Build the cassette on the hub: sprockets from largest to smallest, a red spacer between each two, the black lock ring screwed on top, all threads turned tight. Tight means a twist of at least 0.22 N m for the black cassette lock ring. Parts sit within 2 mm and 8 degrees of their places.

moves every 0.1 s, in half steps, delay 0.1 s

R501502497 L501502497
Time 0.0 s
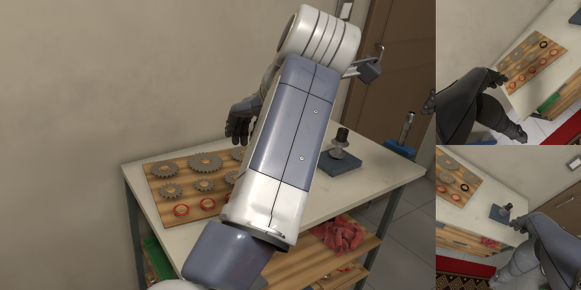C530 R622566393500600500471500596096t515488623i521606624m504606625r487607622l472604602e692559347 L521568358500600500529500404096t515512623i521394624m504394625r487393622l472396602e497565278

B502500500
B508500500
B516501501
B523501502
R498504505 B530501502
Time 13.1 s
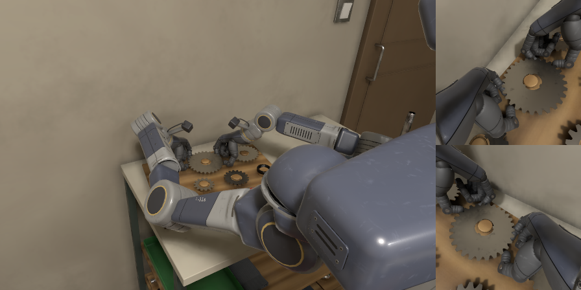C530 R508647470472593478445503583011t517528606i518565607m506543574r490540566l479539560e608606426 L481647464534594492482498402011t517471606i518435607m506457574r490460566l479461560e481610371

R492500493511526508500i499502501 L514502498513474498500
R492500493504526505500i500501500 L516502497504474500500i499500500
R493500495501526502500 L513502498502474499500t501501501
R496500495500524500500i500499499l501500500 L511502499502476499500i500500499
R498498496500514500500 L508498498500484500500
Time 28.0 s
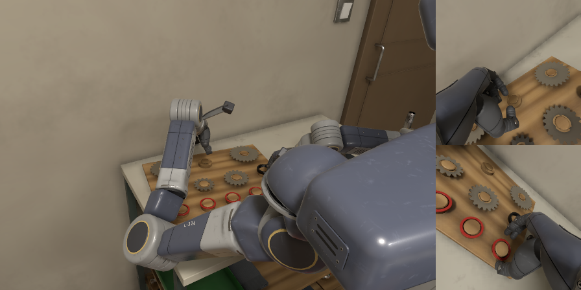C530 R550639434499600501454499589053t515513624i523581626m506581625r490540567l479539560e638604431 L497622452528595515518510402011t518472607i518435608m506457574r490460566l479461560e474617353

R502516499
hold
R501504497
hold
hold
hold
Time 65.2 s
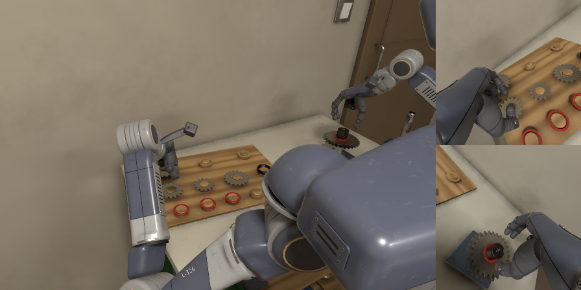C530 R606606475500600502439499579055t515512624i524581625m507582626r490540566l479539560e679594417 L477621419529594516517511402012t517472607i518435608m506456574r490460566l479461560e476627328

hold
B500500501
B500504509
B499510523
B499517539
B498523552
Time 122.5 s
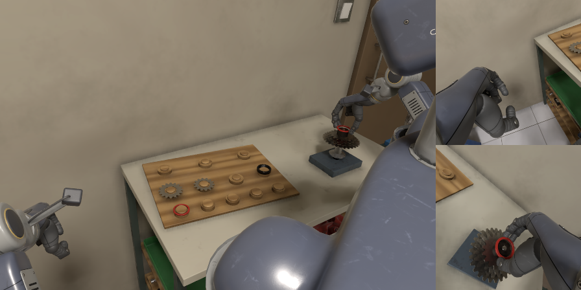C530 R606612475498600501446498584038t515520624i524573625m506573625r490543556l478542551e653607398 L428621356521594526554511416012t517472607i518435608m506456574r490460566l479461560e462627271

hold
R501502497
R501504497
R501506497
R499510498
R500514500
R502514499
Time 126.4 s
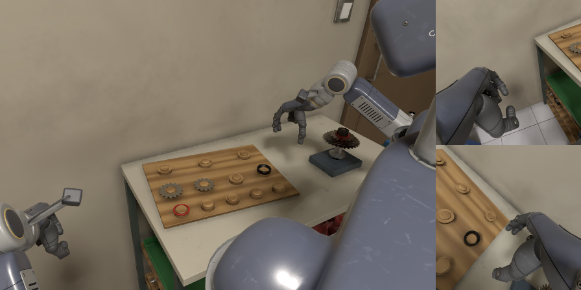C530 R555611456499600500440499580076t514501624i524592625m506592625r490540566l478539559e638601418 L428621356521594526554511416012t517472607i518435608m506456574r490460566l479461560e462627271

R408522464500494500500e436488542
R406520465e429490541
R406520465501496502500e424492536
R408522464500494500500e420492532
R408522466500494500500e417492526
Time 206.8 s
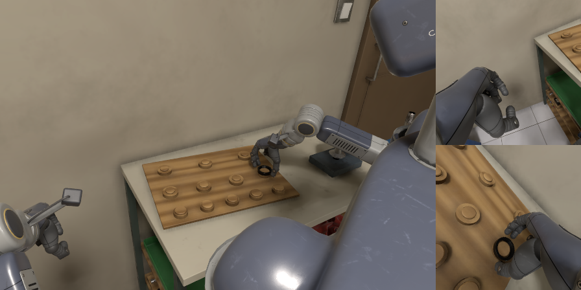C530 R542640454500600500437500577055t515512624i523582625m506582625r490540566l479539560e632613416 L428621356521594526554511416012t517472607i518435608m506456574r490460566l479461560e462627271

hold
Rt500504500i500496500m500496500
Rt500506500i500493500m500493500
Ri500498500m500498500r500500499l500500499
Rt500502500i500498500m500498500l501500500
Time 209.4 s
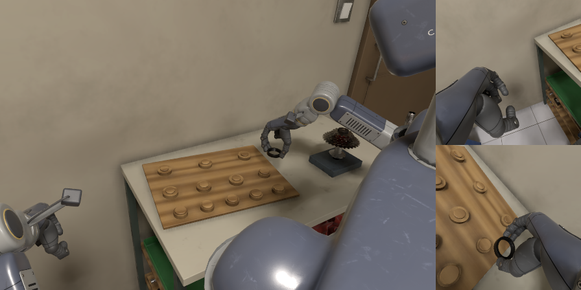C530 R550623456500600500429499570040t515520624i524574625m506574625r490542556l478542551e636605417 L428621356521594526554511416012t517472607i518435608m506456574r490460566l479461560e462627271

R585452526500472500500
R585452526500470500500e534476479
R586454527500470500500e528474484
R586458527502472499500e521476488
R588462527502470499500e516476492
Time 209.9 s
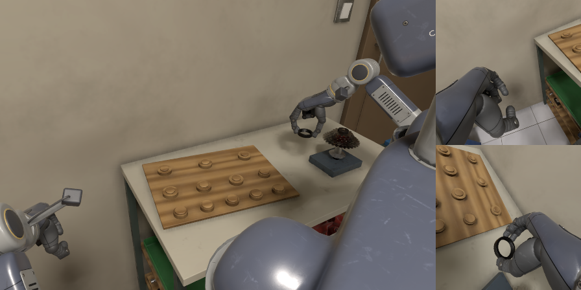C530 R574610464499600501412499548040t515520624i524574625m506574625r490543556l478542551e647600410 L428621356521594526554511416012t517472607i518435608m506456574r490460566l479461560e462627271

R592470529502470499500e512476497
R592480529502472499500e507476501
R588490527500474500500e504474505
R580498524500476500500
R561510517502484499500
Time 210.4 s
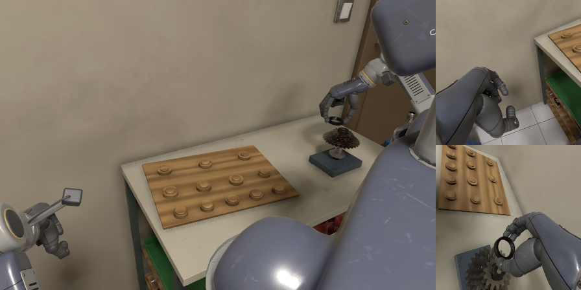C530 R599603472498600501403498524040t515520624i524574625m506574625r490543556l478542551e650594409 L428621356521594526554511416012t517472607i518435608m506456574r490460566l479461560e462627271

R541520511502492499500
R522526505
R507526501
R499522498
R499516498
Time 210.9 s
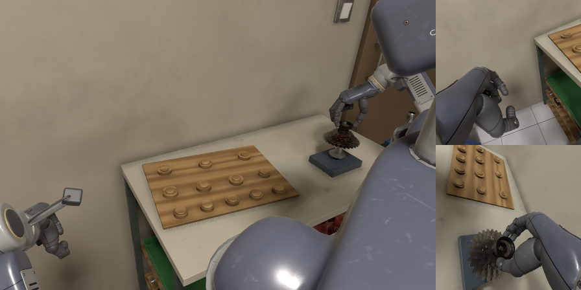C530 R607609475498600502402498518040t515520624i524574625m506574625r490543556l478542551e650595408 L428621356521594526554511416012t517472607i518435608m506456574r490460566l479461560e462627271

hold
hold
hold
R498502496
R498506496499498498500
R498508496
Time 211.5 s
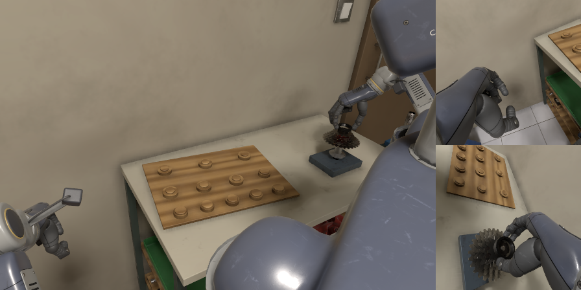C530 R606611475499600502402498518040t515520624i524574625m506574625r490543556l478542551e650597408 L428621356521594526554511416012t517472607i518435608m506456574r490460566l479461560e462627271

R499508498
R501508497
R501506497500502500500
R499506498500508500500
R500504500497514499500e506494495
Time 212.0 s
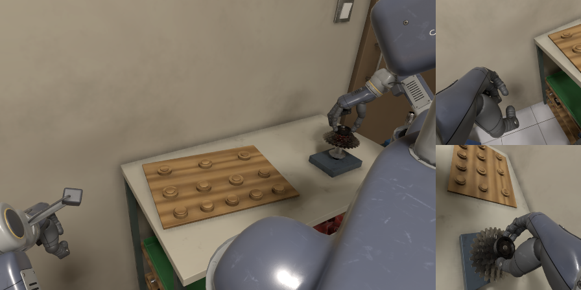C530 R606613475499600501402499519040t515520624i524574625m506575625r490543556l478542551e650598408 L428621356521594526554511416012t517472607i518435608m506456574r490460566l479461560e462627271

R500502500497528499500
R502502499500542500500
R502504499500556500500t503517496m500491497
R502504499500566500500
R501502497500572500500e519508466
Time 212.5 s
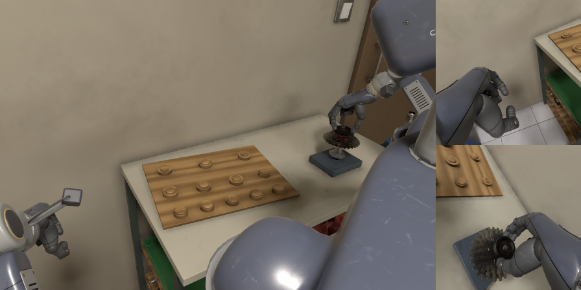C530 R606613475500600500416500554039t515519624i524574625m506574625r490543556l478542551e653600403 L428621356521594526554511416012t517472607i518435608m506456574r490460566l479461560e462627271

R501502497500574500500
R501502497500574500500
R501502497500574500500
R501502497500574500500e503482505
R502502499500572500500
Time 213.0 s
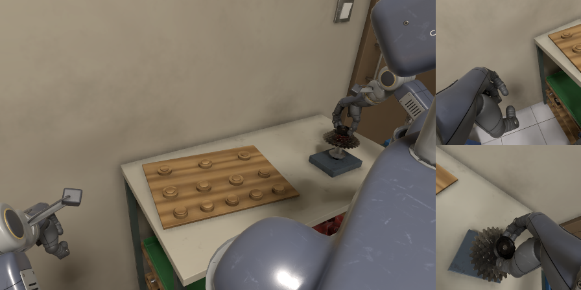C530 R606613475500600500470500596039t515520624i524574626m506574625r490543556l478542551e656602397 L428621356521594526554511416012t517472607i518435608m506456574r490460566l479461560e462627271

R502502499500572500500
R499502498498572501500e483474539
R500502500500562500500
R502502499500548500500
R501502497500526500500
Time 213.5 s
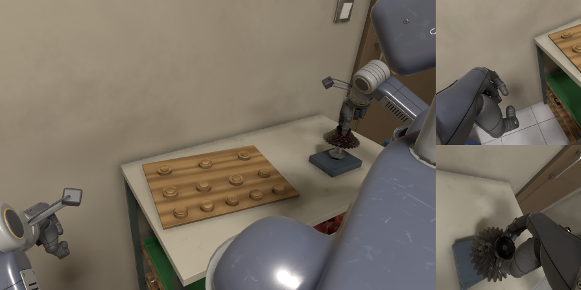C530 R606613475500600500532500595040t516519624i524574625m506574625r490543556l478542551e653596404 L428621356521594526554511416012t517472607i518435608m506456574r490460566l479461560e462627271

R502502499500508500500
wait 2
Rt501513498i499494499m500494499
Rt500505500i500498500m500498500
Rt500499500i500501500m500501500
Rt500498500i500502500m500502500
R501502497t500497500i500504500m500503500
Rm500503500
Rm500502500
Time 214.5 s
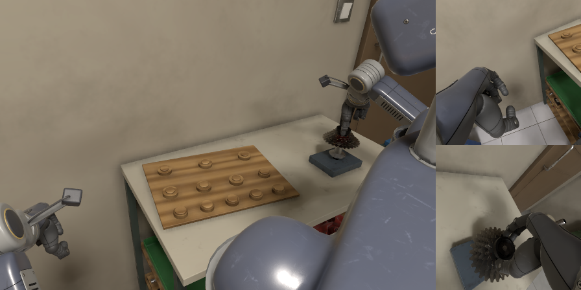C530 R606613475500600500539500592046t516516624i524577626m506577625r490543556l478542551e652596406 L428621356521594526554511416012t517472607i518435608m506456574r490460566l479461560e462627271

Rr500499502l500500502
R500500500r500498506l501498505
R497500512r500498504l501497506
R494500525r500499507l500498503
R493500532t500501500r500499505l500500502
R492500535500500500500t500506500l500500502e486484522
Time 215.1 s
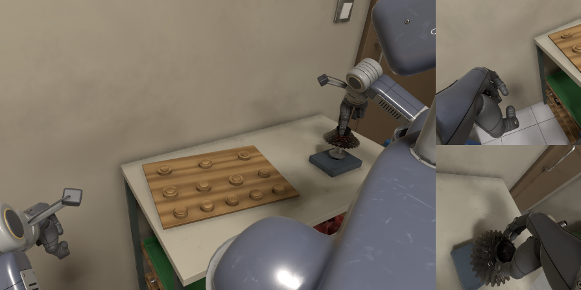C530 R605613477500600500539500592052t515510625i524578626m506578625r490541561l478540556e651595408 L428620356521594526554511416012t517472607i518435608m506456574r490460566l479461560e462627271

R501500535t500510500
R516500532t499513499
R530500526t497514499
R540502514t493512499
R544502499t490508499
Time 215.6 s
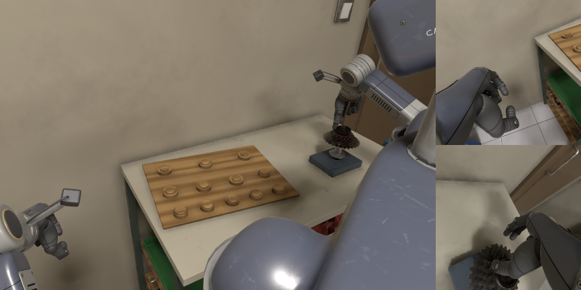C530 R605613486500600500539501592048t523514624i524578626m506578625r490540565l478540558e648593411 L428621356521594526554511416012t517472607i518435608m506456574r490460566l479461560e462627271

R543502484t487502499
R531502472t489495500
R516502464t492491501e519502475
R500502462t496490501
R488502466t499488501
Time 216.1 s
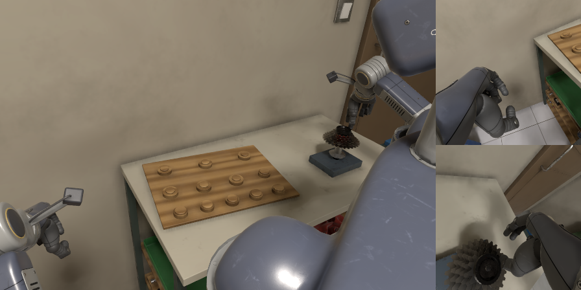C530 R614613483500600500539500592037t510525623i524578626m506578625r490540565l478540558e653594405 L428620356521594526554511416012t517472607i518435608m506456574r490460566l479461560e462627271

R476502474t502489501
R468502484t505491501
R464502499t507495501
R466500512t509499501
R474500524t510503501
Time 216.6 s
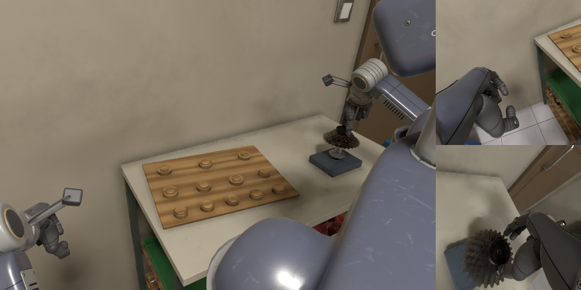C530 R608613477500600500539500592054t508509624i524578626m506578625r490540565l478540558e652595406 L428620356521594526554511416012t517472607i518435608m506456574r490460566l479461560e462627271

R487502533t509507501e484486523
R501502535t506510500e490484516
R516500532t502512500
R528500526502492499500t498512500
R535500517502482499500t495511500
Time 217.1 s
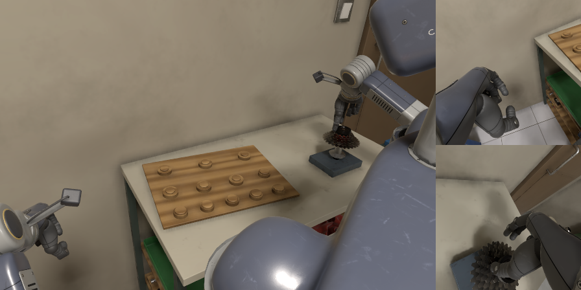C530 R605613485500600499539501592053t523509625i524578626m506578625r490540565l478540558e648593411 L428621356521594526554511416012t517472607i518435608m506456574r490460566l479461560e462627271

R538502500500478500500
R535502485500476500500t487503500
R525502473500474500500t488495500
R510502464500474500500t488489501
R493502461500474500500t492484501
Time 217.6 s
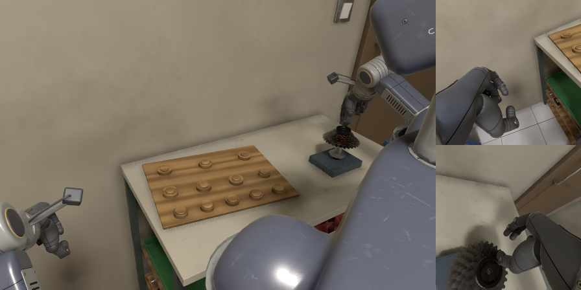C530 R612613485500600500520500598032t517530623i524578626m506578625r490540565l478540558e653595404 L428620356521594526554511416012t517472607i518435608m506456574r490460566l479461560e462627271

R476502465500476500500t497483501e511506481
R466502474500476500500t501485501e505500493
R460500486500476500500t505490501
R458500500500476500500t507496501
R462502514501476502500t507501500
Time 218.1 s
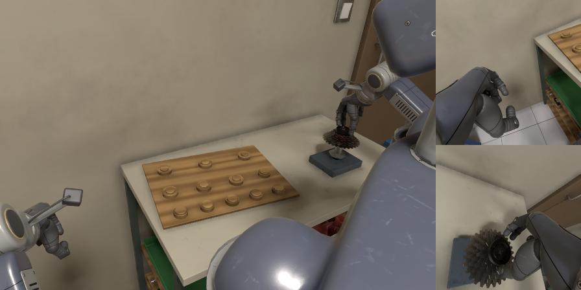C530 R606613478500600499497501600054t508508624i524578626m506578625r490540565l478540558e655598400 L428621356521594526554511416012t517472607i518435608m506456574r490460566l479461560e462627271

R474502524501478502500t507506500
R483500530501478502500t505510500
R499500534502476499500t502513500
R514502533502476499500t498515500
R527502525502478499500t494512500
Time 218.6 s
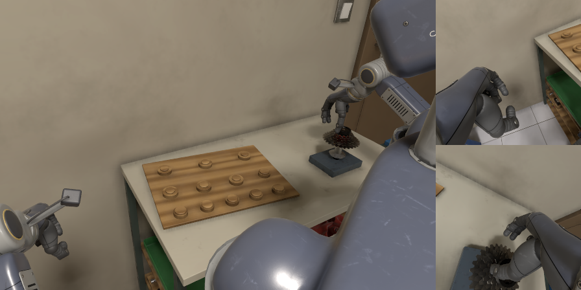C530 R598613483500600499475501597055t523508624i524578626m506578625r490540565l478540558e651598406 L428621356521594526554511416012t517472607i518435608m506456574r490460566l479461560e462627271

R538502511500478500500t489510500e507496492
R542504495500476500500t487502500e514498482
R537504480500476500500t487494501
R526504466500476500500t490487502
R511504457500476500500t495483502
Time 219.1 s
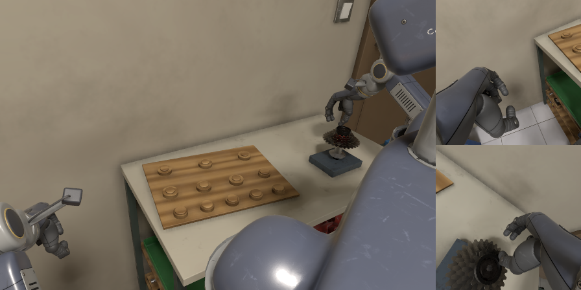C530 R605613486500600500454500589032t514531622i524578626m506578625r490540565l478540558e653598404 L428621356521594526554511416012t517472607i518435608m506456574r490460566l479461560e462627271

R494502459500476500500t501482502
R479502461500476500500t506486501
R467502469500476500500t509493501
R462502481500476500500t510499501
R461502497498476501500t508504500
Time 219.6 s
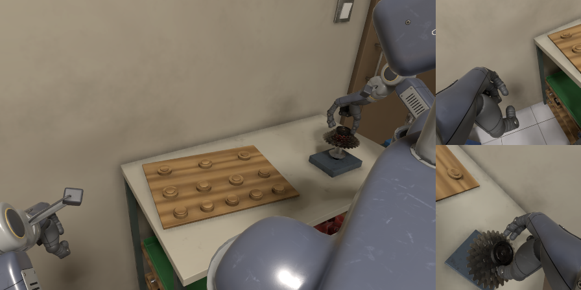C530 R603613476500600500435500576057t509506624i524578626m506578625r490540565l478540558e654601400 L428620356521594526554511416012t517472607i518435608m506456574r490460566l479461560e462627271

R465500510498478501500t506508500e485486529
R475500521500478500500t502512500e485482529
R487500528502476499500t498514500
R503502530502476499500t494513500
R516502530503478501500t492511500
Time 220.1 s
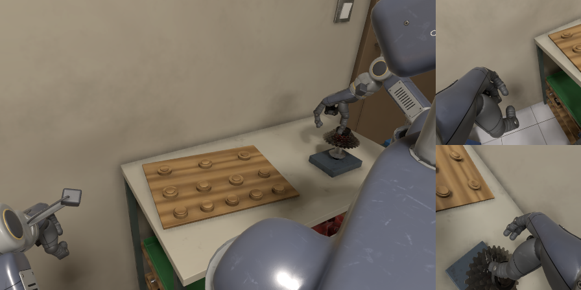C530 R594613479500600499420500560054t527509624i524578626m506578625r490540565l478540558e650599407 L428621356521594526554511416012t517472607i518435608m506456574r490460566l479461560e462627271

R518504520500486500500t489504500
Rt488497500
Rt488494500
Rt489491500
Rt493489501
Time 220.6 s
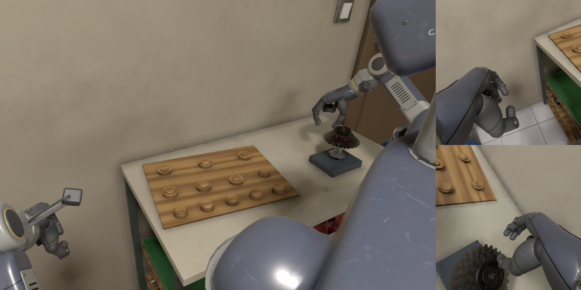C530 R596613483500600500414500551038t515525623i524578626m506578625r490540565l478540558e648597410 L428621356521594526554511416012t517472607i518435608m506456574r490460566l479461560e462627271

Rt496488501
Rt499487501
R507502497500500500500t502487501
R518502496500494500500t503486501
R531502496500484500500t505486501
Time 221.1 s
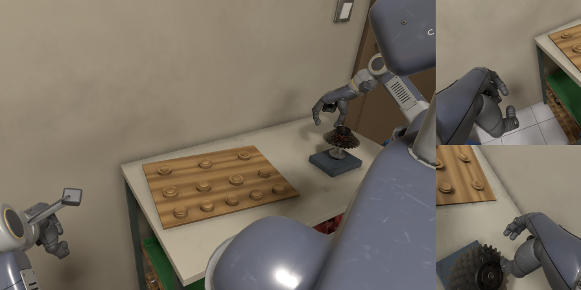C530 R595613483500600500414500550042t508521623i524578626m506578625r490540565l478540558e648597410 L428621356521594526554511416012t517472607i518435608m506456574r490460566l479461560e462627271

R539502488500478500500t507484501
R535504476499478498500t508485501
R527502465497478499500t511489501
R515500457500478500500t511496501
R498500459500478500500t507501500e508502489
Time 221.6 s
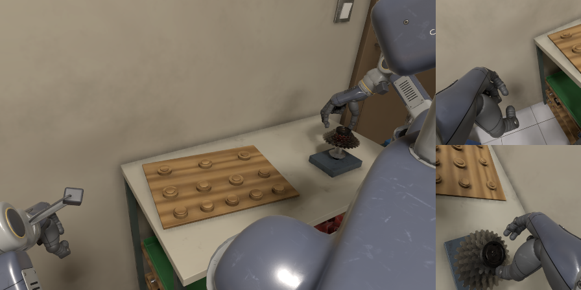C530 R603613480500600500406500533058t513505624i524578626m506578625r490540565l478540558e649597409 L428620356521594526554511416012t517472607i518435608m506456574r490460566l479461560e462627271

R486502462500478500500t500508500l501500501e506496495
R493502468500484500500t497510500e505500493
R508500474t496510500r500500501
R519500498t496508500
R525500524t498503500
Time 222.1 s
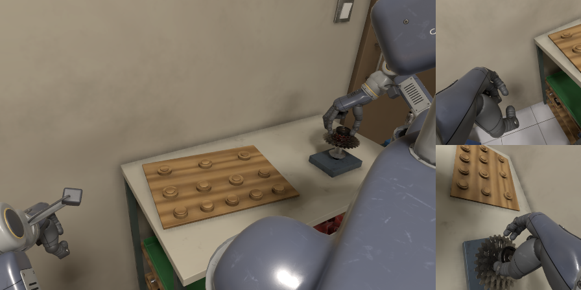C530 R602613470500600500402500518050t516513625i524578626m506578625r490540565l479540559e651599406 L428621356521594526554511416012t517472607i518435608m506456574r490460566l479461560e462627271

R519500526
R508500512t500499500l500499500
hold
Rt500502500i500498500m500499500
Rt500505500i500494500m500495500
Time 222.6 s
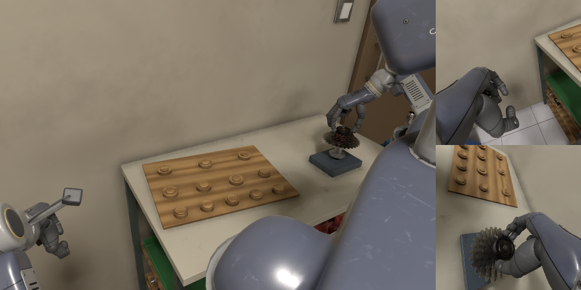C530 R606613475500600500402500518047t515515625i524578626m506578625r490540566l479539559e650597408 L428621356521594526554511416012t517472607i518435608m506456574r490460566l479461560e462627271

R502502499
Rt500505500i500494500m500495500
Rt501507499i499496499m500498499
Rt501517496i499492498m500494498r500500497l500501498
Rt502526493i498487497m499489496l501500497
Rt502526493i498486497r500500497
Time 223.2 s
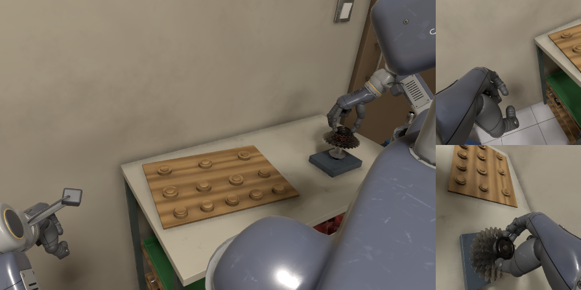C530 R606613475500600500402500518041t515519625i524574626m507575625r490540566l479539559e650597408 L428621356521594526554511416012t517472607i518435608m506456574r490460566l479461560e462627271

R499502498t502526493i498485496m499487496r500500497l501501498
Ri498484497r500500497l500500498
Ri498485497r500500497l500500498
Rt503526493m500488497r500500497l500500498
R501502497500508500500
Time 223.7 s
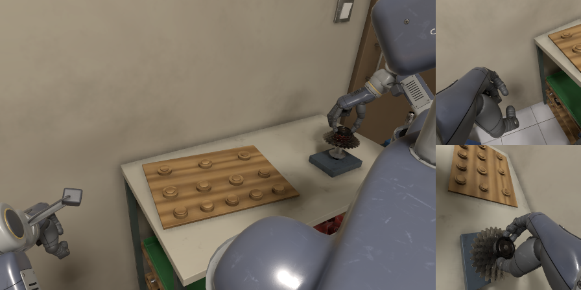C530 R606613475500600500402500518039t514520624i524574625m506574625r490540561l479539555e650597408 L428621356521594526554511416012t517472607i518435608m506456574r490460566l479461560e462627271

R501502497500522500500r500501497l500501498
R501502497500536500500
R502502499500546500500e517510474
R502502499500550500500r499501499l500501499
R501502497500550500500
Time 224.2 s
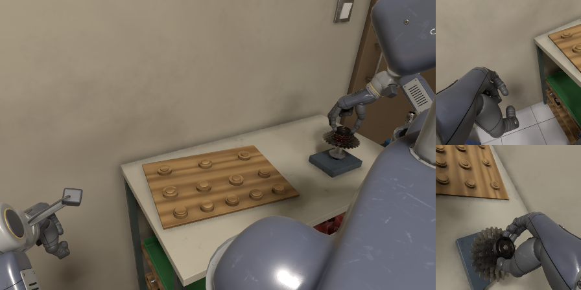C530 R606613475500600500409500541039t515520624i524574625m506574625r491541557l479540552e652599404 L428621356521594526554511416012t517472607i518435608m506456574r490460566l479461560e462627271

R501502497500550500500
R502502499500552500500t502526493r500501499l500501499e513498481
R502502499500552500500
R501502497500550500500
R502502499500550500500
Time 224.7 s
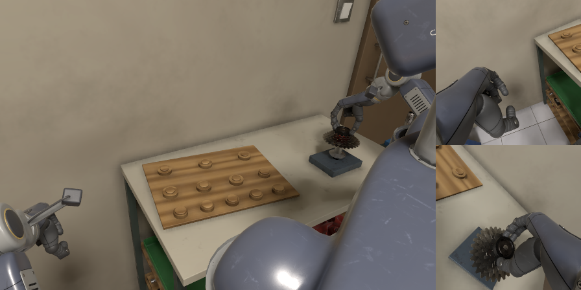C530 R606613475500600500439500579039t515520624i524574625m506574625r490542556l478542551e656601397 L428621356521594526554511416012t517472607i518435608m506456574r490460566l479461560e462627271

R502502499500552500500
R502502499500552500500e503482505
R502502499500550500500
R502502499500550500500
R502502499500552500500
